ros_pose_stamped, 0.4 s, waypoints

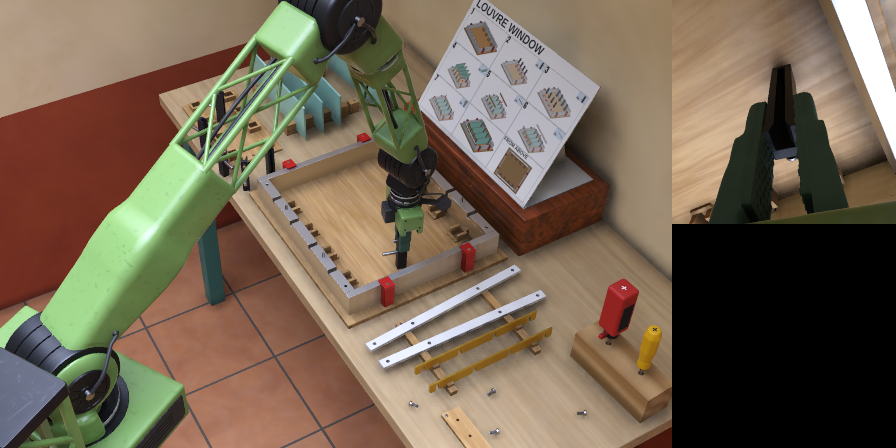R 786 -224 57, 0 0 -100, -71 -70 0, 15. Base. Camera -522 -841 1493, 62 37 -69, 51 -86 -1
pose: {position: {x: 0.7855, y: -0.2242, z: 0.0573}, orientation: {x: -0.922, y: 0.388, z: 0.002, w: 0.001}}
gripper: {position: 0.0153}
base: {forward: 0.0000, left: 0.0000, turn_left: 0.000}

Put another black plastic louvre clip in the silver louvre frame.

pose: {position: {x: 0.7854, y: -0.2242, z: 0.0790}, orientation: {x: -0.923, y: 0.384, z: 0.001, w: 0.000}}
gripper: {position: 0.0002}
